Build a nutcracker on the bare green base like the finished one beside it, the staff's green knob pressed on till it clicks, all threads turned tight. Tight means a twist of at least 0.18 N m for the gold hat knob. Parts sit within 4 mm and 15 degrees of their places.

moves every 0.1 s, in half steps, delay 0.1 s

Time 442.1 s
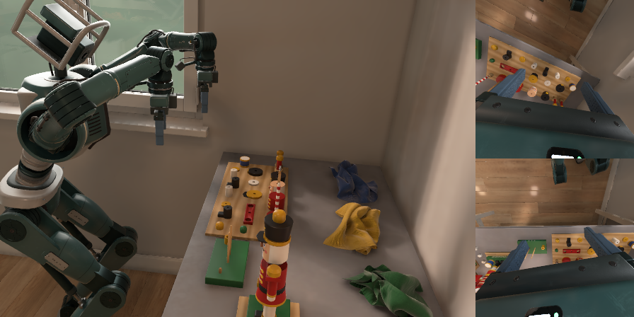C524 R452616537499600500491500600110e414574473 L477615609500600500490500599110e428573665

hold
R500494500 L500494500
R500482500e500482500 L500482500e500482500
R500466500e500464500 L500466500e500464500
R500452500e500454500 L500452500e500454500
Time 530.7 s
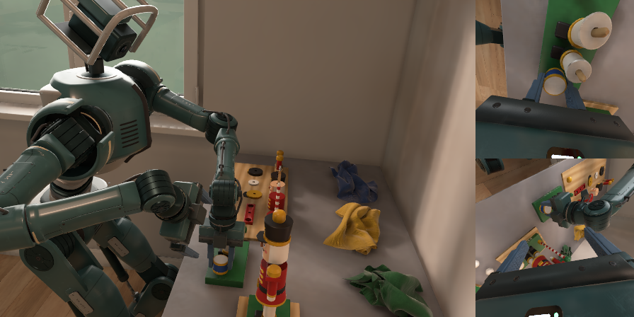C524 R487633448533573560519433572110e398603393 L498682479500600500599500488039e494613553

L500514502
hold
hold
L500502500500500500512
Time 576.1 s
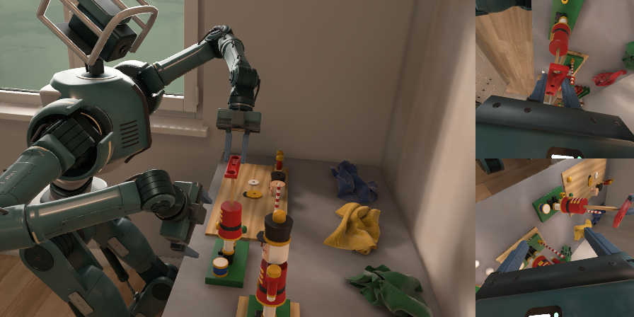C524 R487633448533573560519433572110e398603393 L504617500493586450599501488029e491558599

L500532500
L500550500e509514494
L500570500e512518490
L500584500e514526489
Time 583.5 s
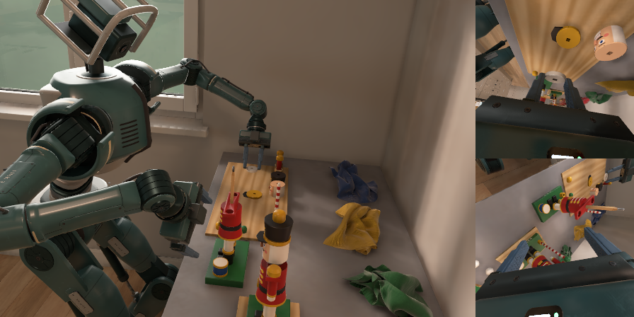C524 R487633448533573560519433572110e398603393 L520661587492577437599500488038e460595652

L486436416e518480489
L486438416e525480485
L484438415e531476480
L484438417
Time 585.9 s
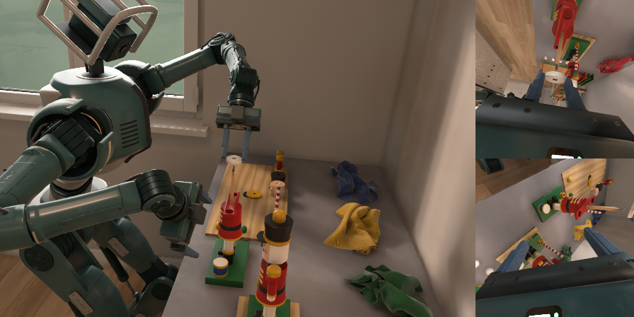C524 R487633448533573560519433572110e398603393 L503611495492577436599500488038e492563603

L500508498
L501514496500498502500
L500518498
L500520500500500500500
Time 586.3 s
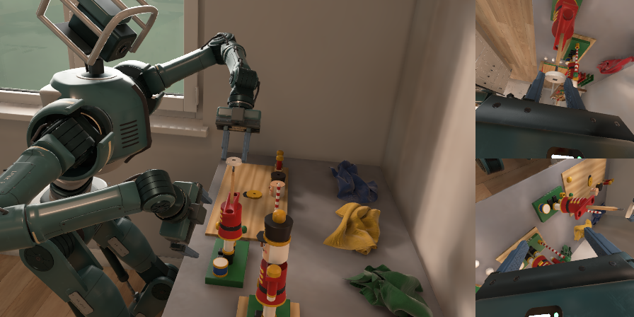C524 R487633448533573560519433572110e398603393 L504613494492577436599501489038e493564603

L500520500
L500520500
L500522500e502504498
L500528500e502502498
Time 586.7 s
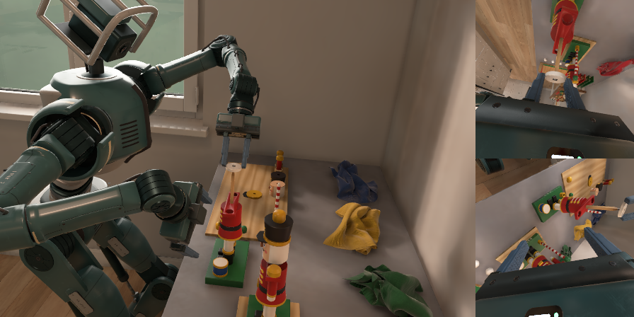C524 R487633448533573560519433572110e398603393 L504618494492577436599501489038e494566602

L500544500
L500562500
L500576500
L500580500e512528490
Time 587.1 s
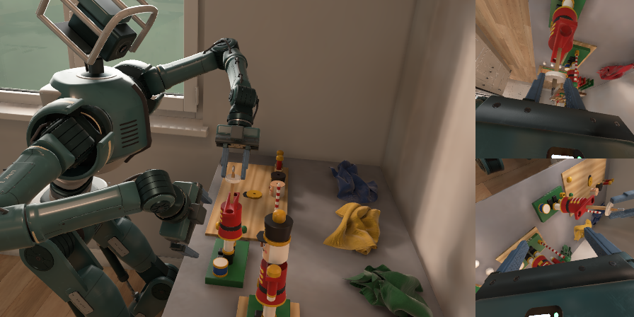C524 R487633448533573560519433572110e398603393 L504628494492576436599501488038e496570601

L500566500
L500544500
L500522502
hold
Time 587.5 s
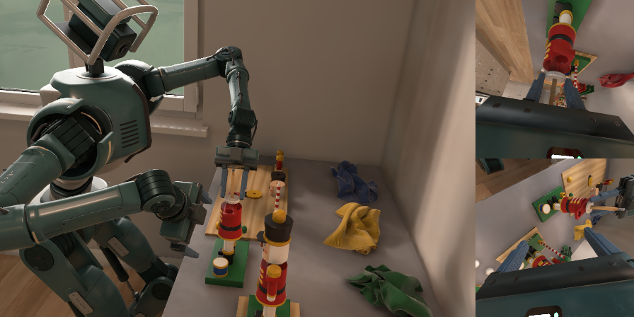C524 R487633448533573560519433572110e398603393 L503641494492576436599501488038e497574600

L500502500
hold
L500502500500500500512
hold
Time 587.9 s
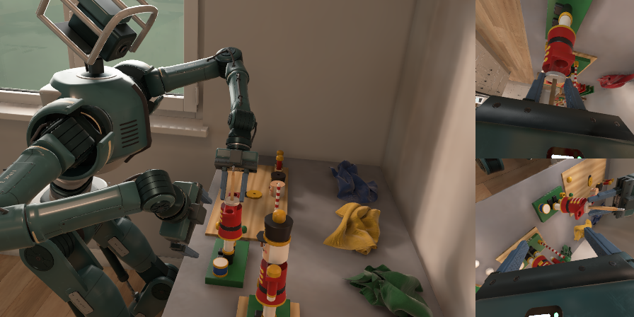C524 R487633448533573560519433572110e398603393 L503641494492576436599500488043e497574600

hold
L500498500
hold
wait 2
L503494527502500500500
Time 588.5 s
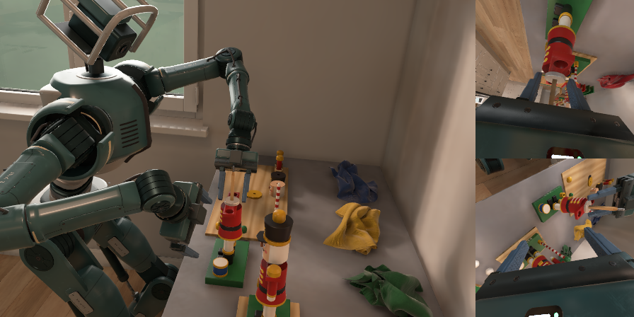C524 R487633448533573560519433572110e398603393 L503641494492576436599500488050e497574600

L507490556506500499500
L514486582508500500500e476494569
L518488597508500500500e468496577
L520492606511500498500e461498584
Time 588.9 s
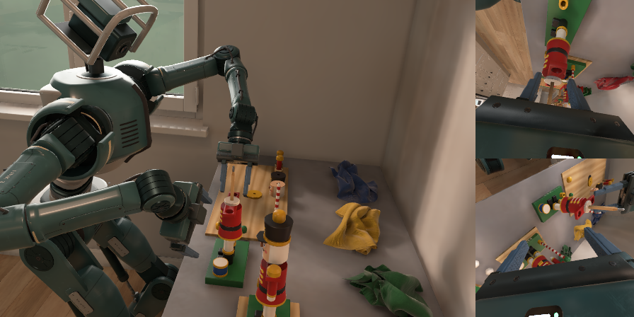C524 R487633448533573560519433572110e398603393 L505639504493579439599501489050e495574608

L524494607511500498496e460504578
L526498605510500500500e459510572
L530502606510500500500e459512565
L530508606513500498500e461516555
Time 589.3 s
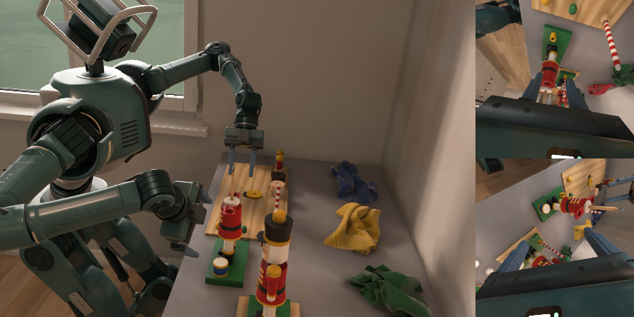C524 R487633448533573560519433571110e398603393 L510637527493583444599500489046e486574625

L533510604513500498500e462514550
L535512603511500498500e463514544
L535512601510500500500e464512540
L537516601510500500500e470512531
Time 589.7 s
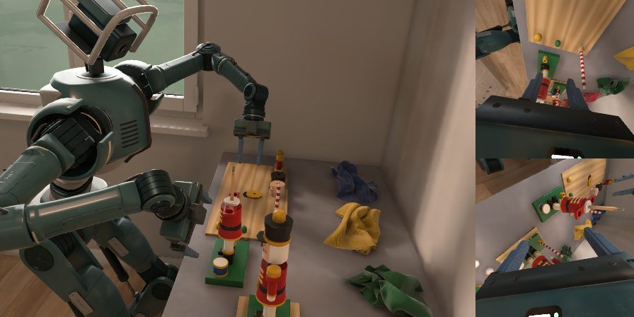C524 R487633448533573560519433571110e398603393 L517640552494587451599500489046e475578639

L539518601511500498500
L539520601513500498500
L538522599513500498500
L540524599511500498500e487510512
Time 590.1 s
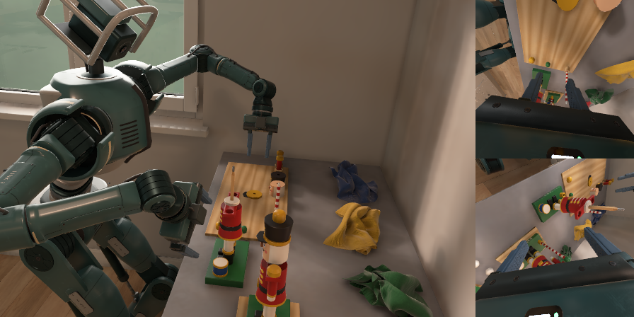C524 R487633448533573560519433572110e398603393 L525643574495591458599501489046e470582644

L542524600511500498500e493506507
L542524598511500498500e497506504
L540526598511500498500e502508500
L540528598511500498500
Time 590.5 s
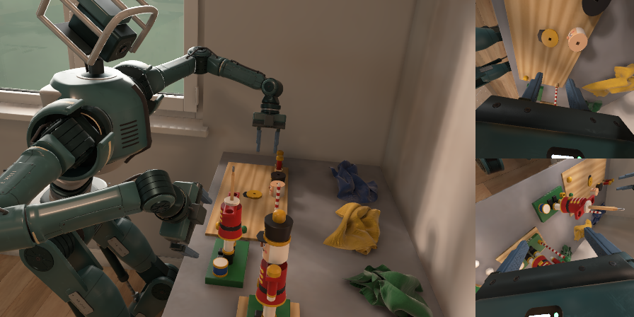C524 R487633448533573560519433572110e398603393 L534649595495594465599501489046e469583645

L540528598513500498500
L540530598513500498500
L540532596511500498500
L539538593511500498500e531516480
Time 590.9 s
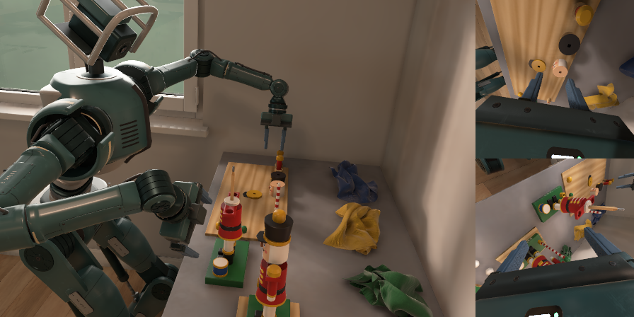C524 R487633448533573560519433572110e398603393 L542655616496596473599501488046e472587643

L536542589511500498500e536516474
L529540569509500498500
L519536547506500499500
L509522524
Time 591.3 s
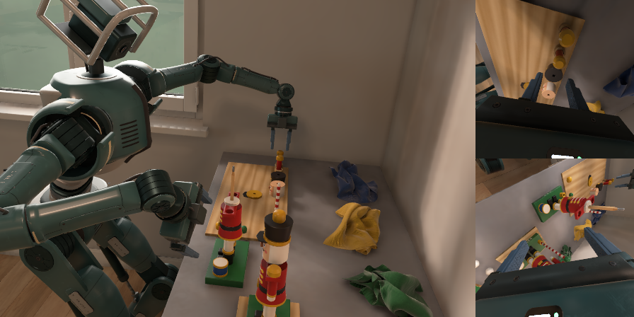C524 R487633448533573560519433572110e398603393 L549663633497598478599501488046e479591638

hold
hold
hold
hold
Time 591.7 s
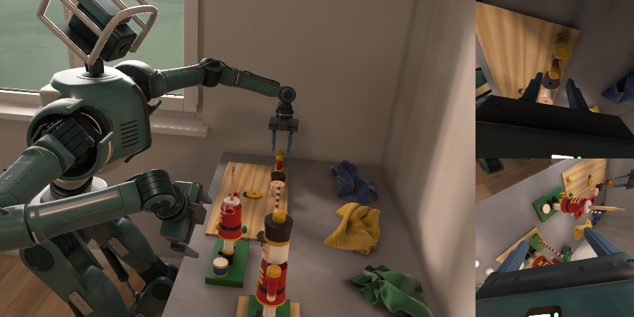C524 R487633448533573560519433572110e398603393 L549665635497598479599501488046e479592638

L500516498
L499530496502498498500
L499534496
L498526498
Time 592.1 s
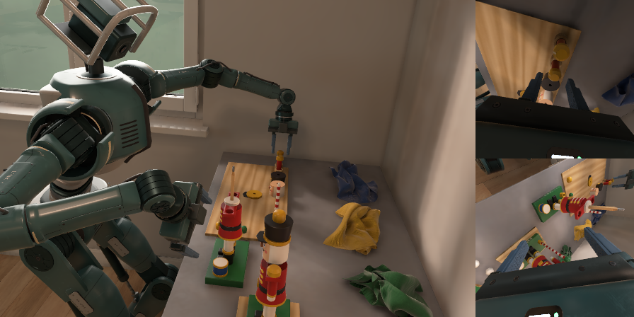C524 R487633448533573560519433572110e398603393 L549669634497598480599500489046e479593638

L500516498
hold
hold
L500500500500500500473
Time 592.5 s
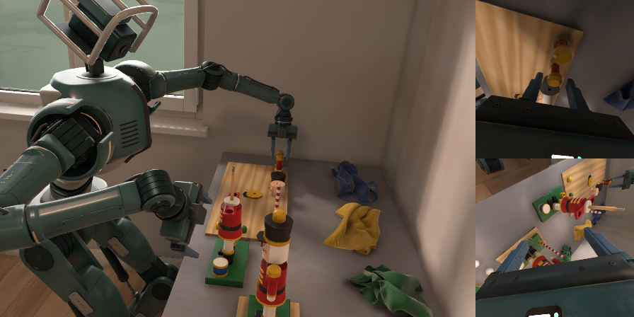C524 R487633448533573560519433572110e398603393 L549672634498598480599500489046e479594637

hold
hold
hold
hold
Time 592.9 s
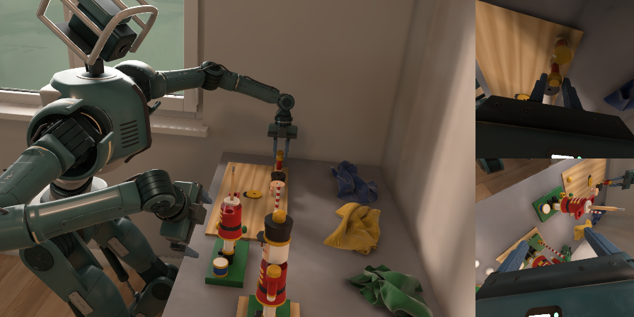C524 R487633448533573560519433572110e398603393 L549672634498598480599500489028e479595637

hold
L500500500500500500492
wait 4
L500478500
L500456500
L498442498
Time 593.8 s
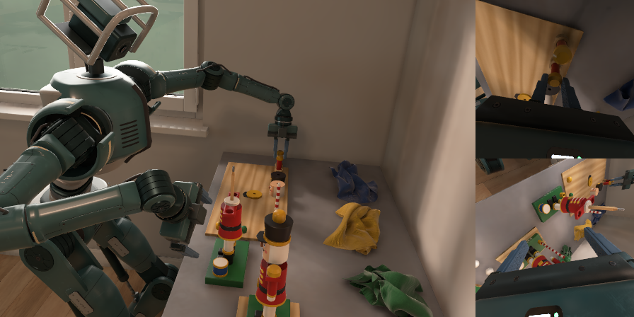C524 R487633448533573560519433572110e398603393 L549670634498598480599500489027e479594638

L494440489e488466510
L487442463
L476444434
L470450417
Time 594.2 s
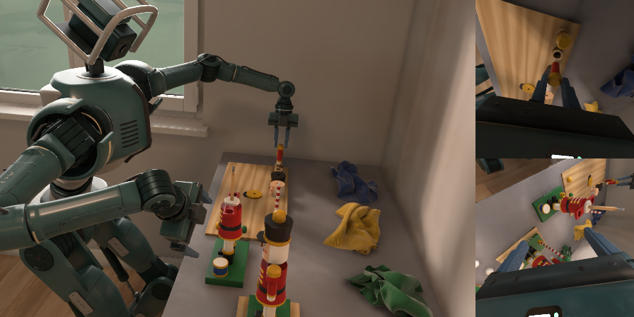C524 R487633448533573560519433572110e398603393 L547657629498598481599500489027e474586641

L469454410
L467460408e489474504
L468462406e494474499
L466464404e501476494
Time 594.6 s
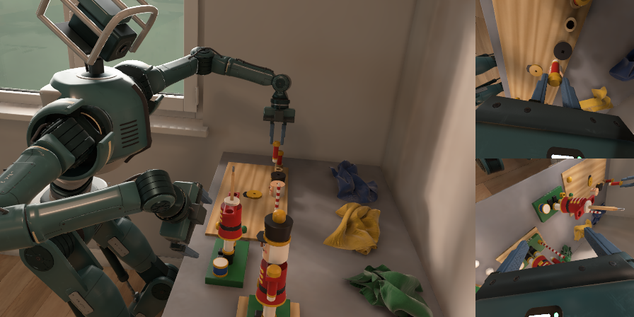C524 R487633448533573560519433572110e398603393 L542648612498598481599500489027e471582643

L466464404e504476491
L466466404
L466466404
L466466406
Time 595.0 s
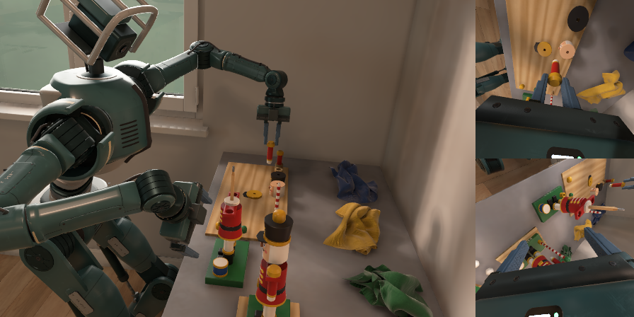C524 R487633448533573560519433572110e398603393 L534641591498598481599500489027e472577641

L466468406e522472470
L466470404e523466464
L466470404e527468458
L466472404e527470454
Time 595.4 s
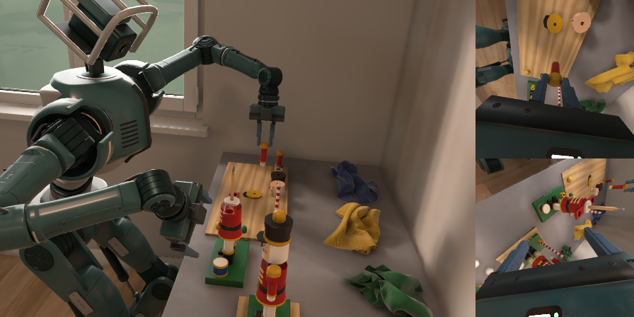C524 R487633448533573560519433572110e398603393 L526633568498598481599500489027e478569633

L466472404e528470449
L466472404e527470444
L464472401e526470440
L464474401e525470434
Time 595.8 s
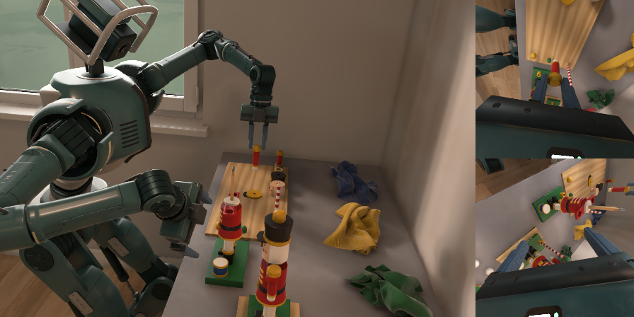C524 R487633448533573560519433572110e398603393 L519627548498598481599500489027e484562621

L464478401e524472429
L466482402e523476425
L466484402e520478420
L464488401e516480418
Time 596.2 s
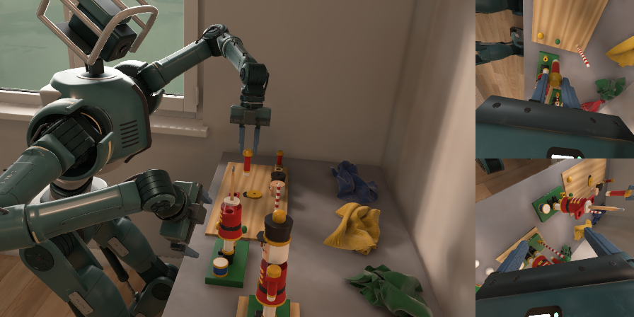C524 R487633448533573560519433572110e398603393 L512622527498598481599500489027e488557605

L466494404e512484417
L471502421500500502500e510492431
L481506443e506498450
L489506471
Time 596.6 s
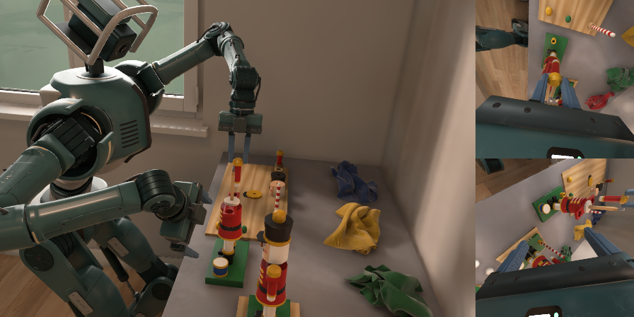C524 R487633448533573560519433572110e398603393 L506621509498598481599500489027e490555592

hold
L500500500
hold
hold
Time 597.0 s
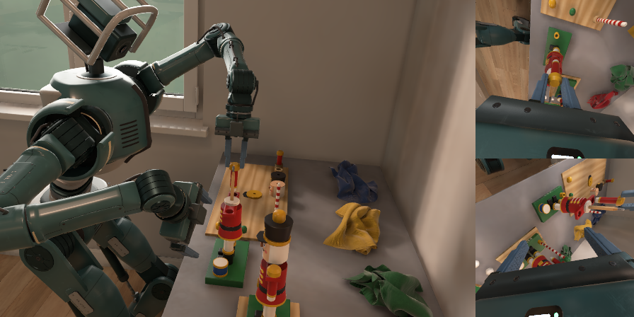C524 R487633448533573560519433572110e398603393 L505622506497598481599501489027e491555589

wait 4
L500502500
L502506500498500498500
L502510500
L502512500
L500512500
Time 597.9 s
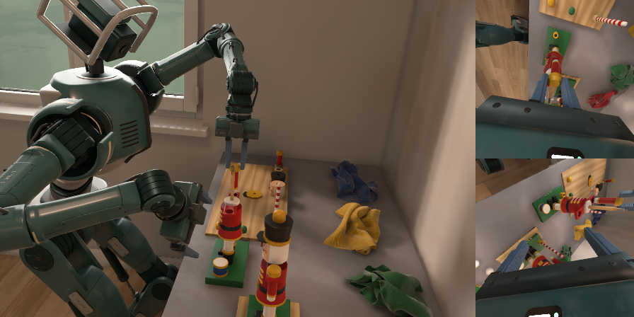C524 R487633448533573560519433572110e398603393 L505623506498598480599499489027e491555589

L500510500
L500510500
L500510500
L500510500
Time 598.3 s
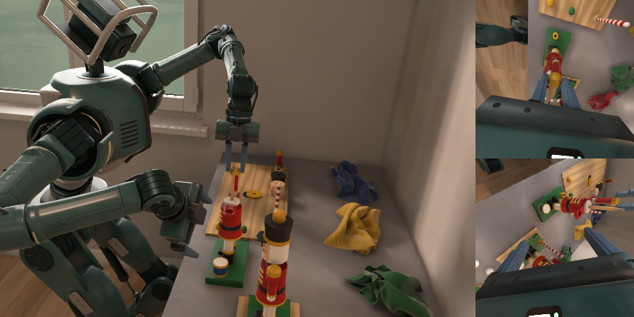C524 R487633448533573560519433572110e398603393 L505626506498598480599499489027e492556589

L500510500
L500508500
L500506500
L500506500
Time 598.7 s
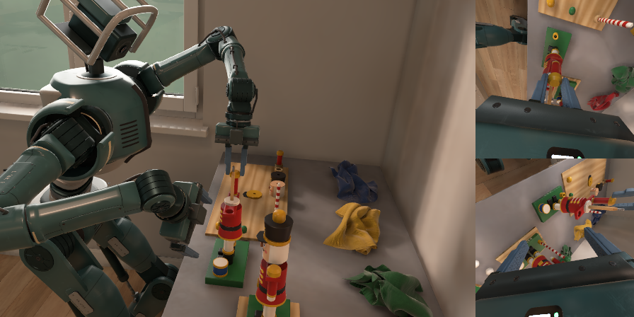C524 R487633448533573560519433572110e398603393 L505628506498598480599499489027e492557589

L500508500
L500506500
hold
hold
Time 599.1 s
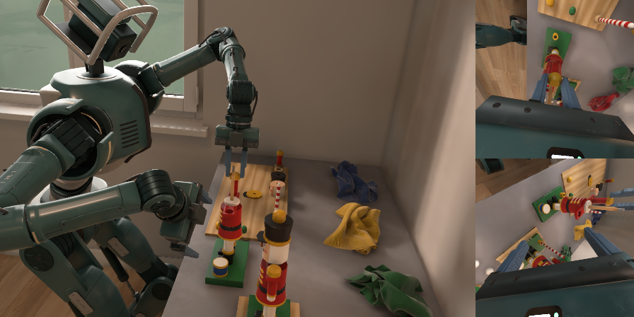C524 R487633448533573560519433572110e398603393 L505629506498598480599499489027e492558589

L500526500e503504494
L500552500e508514491
L500562500
L500552500
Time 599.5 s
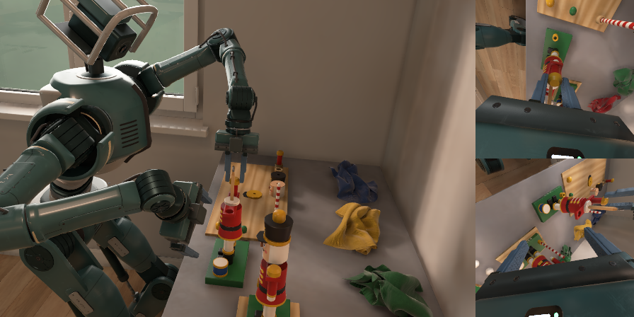C524 R487633448533573560519433572110e398603393 L505634506498598480599499489027e493559588

L500530498
hold
L500500500
hold
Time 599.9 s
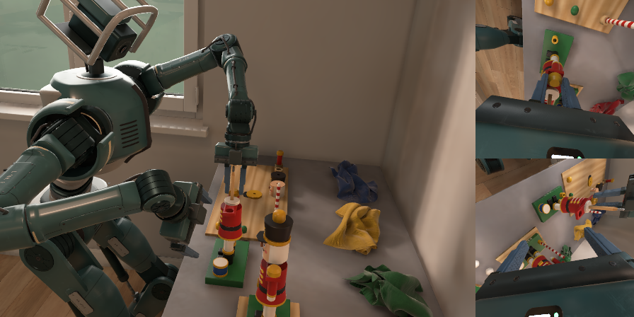C524 R487633448533573560519433572110e398603393 L505642506498598480599499489026e495562586

L500500500500500498512
hold
hold
hold
hold
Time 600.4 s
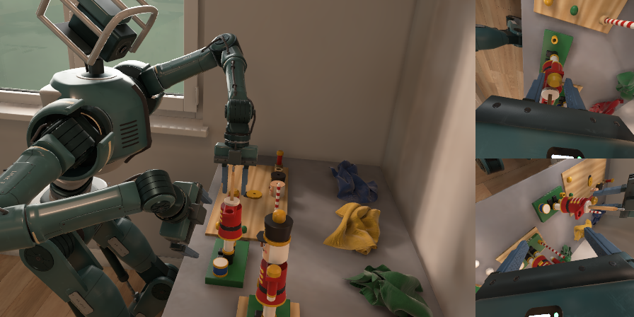C524 R487633448533573560519433572110e398603393 L505642506499598480599499489038e495562586

hold
L505496525
L512494555502500500500e492494549
L518496583e488496571
L524500596504500501500e484500580
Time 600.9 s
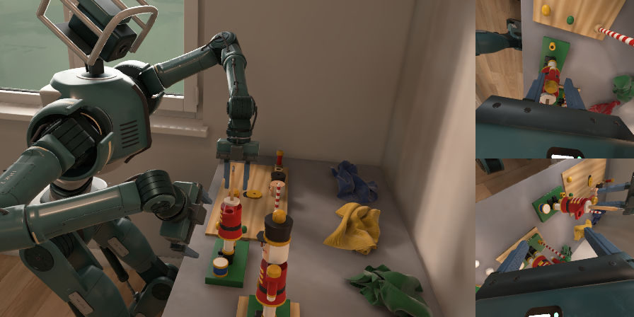C524 R487633448533573560519433572110e398603393 L507641516499598481599499489038e493561596

L529504603504500501500e481506584
L533506604506500499507e478510581
L533510604e475514577
L533512604506500499500e474518570
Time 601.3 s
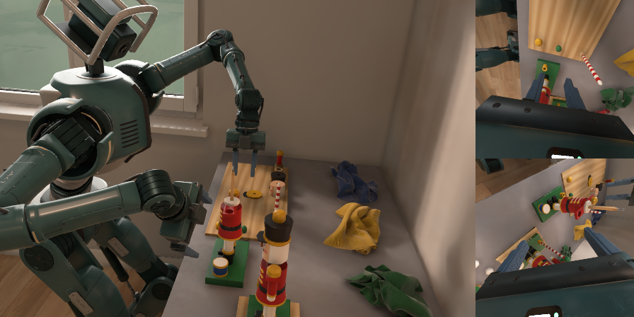C524 R487633448533573560519433571110e398603393 L513642535499599483599499489043e490562609

L533512602e471516566
L535512603506500501500
L537512603
L535514601506500499500e472540560
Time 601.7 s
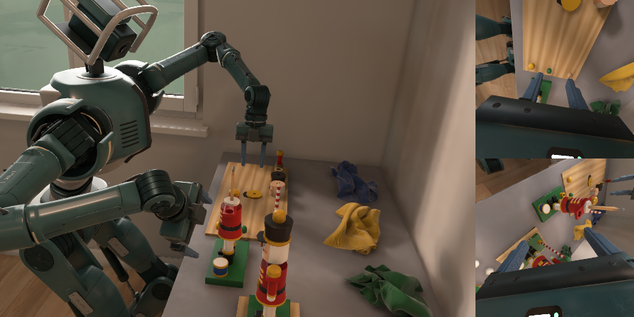C524 R487633448533573560519433571110e398603393 L519644557499599487599500489045e484566624

L535516601
L537516601506500499500
L537516601
L538516599504500499500
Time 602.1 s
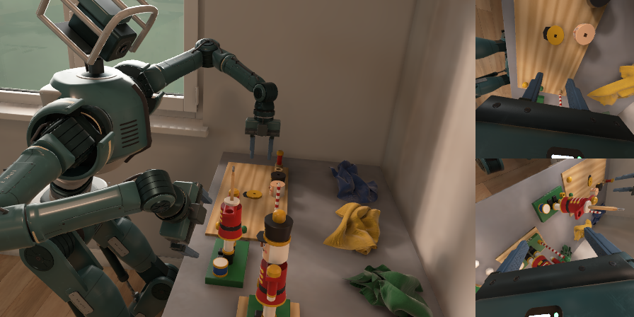C524 R487633448533573560519433572110e398603393 L527647579499599490599500489045e477574636

L537516601506500499500
L535516601506500499500
L535518601504500499500
L535518601504500499500
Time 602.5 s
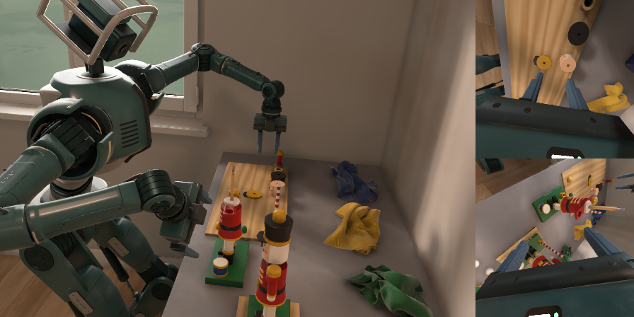C524 R487633448533573560519433571110e398603393 L535651601499600493599500488045e473579642

L537520601506500499500
L538522599506500499500
L536524599
L536524599504500499500e516516491
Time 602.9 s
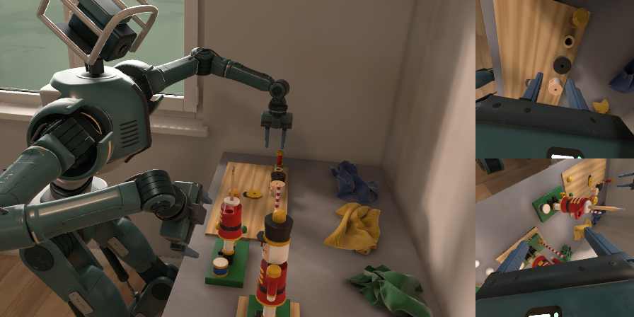C524 R487633448533573560519433572110e398603393 L543656625499600496599500488045e472584643

L536530597506500499500e524514482
L533532590506500499500
L527534572504500499500
L519532551
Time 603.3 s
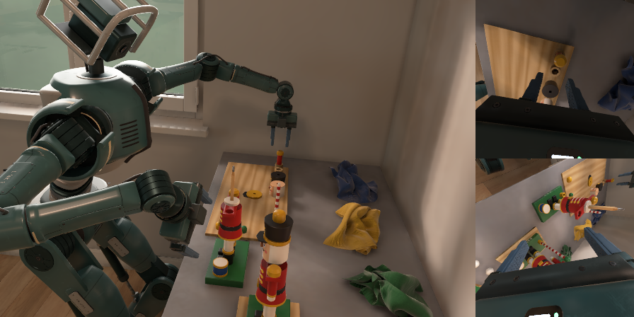C524 R487633448533573560519433572110e398603393 L549662642499600499599501488045e476587640

L509520524502500498500
L503506507
hold
hold
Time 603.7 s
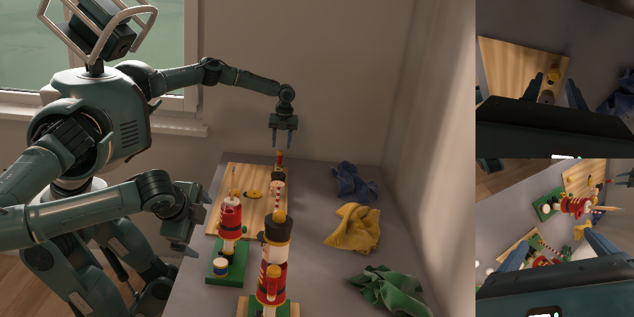C524 R487633448533573560519433572110e398603393 L551665647500600501599500488045e479591638

hold
L502516500
L500530498
L500534498
L500528498
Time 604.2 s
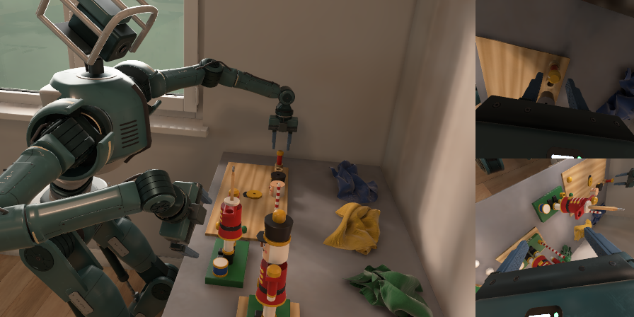C524 R487633448533573560519433572110e398603393 L551668647500600501599500488045e479592637

L500516500
L500506500
hold
L500500500500500500473
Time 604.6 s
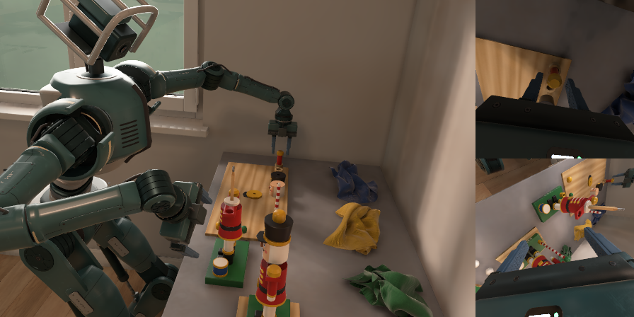C524 R487633448533573560519433572110e398603393 L551672647500600501599500488045e480594637

hold
hold
hold
hold
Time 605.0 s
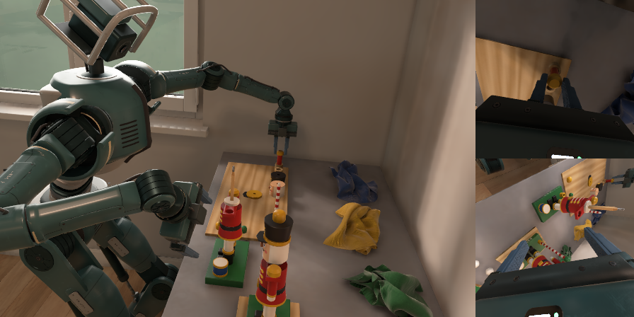C524 R487633448533573560519433572110e398603393 L551672647500600501599500488027e480594637

hold
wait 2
L500478500
L500454498
L501440496e491468506
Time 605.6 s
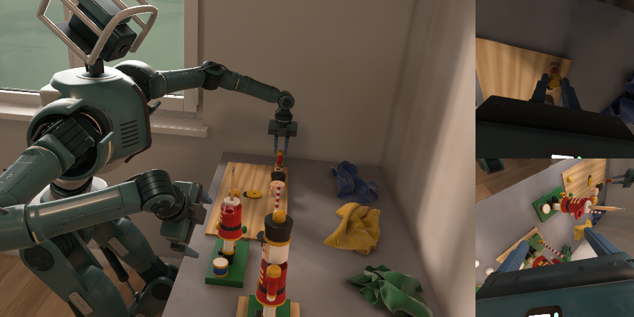C524 R487633448533573560519433572110e398603393 L551671647500600501599500488027e479594637

L496440487e493464507
L487442461
L479446433
L472454415
